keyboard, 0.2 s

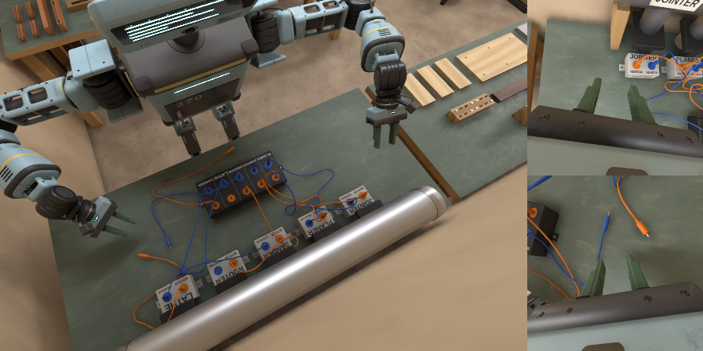R -428 854 172, 58 80 -16, -50 19 -85, 34. L 408 736 429, 18 79 -59, -96 0 -28, 44. Base. Camera 935, 2 92 39, 100 -2 0

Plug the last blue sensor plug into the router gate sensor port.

R> d13 r2 s3 i10 e14 l5 z4
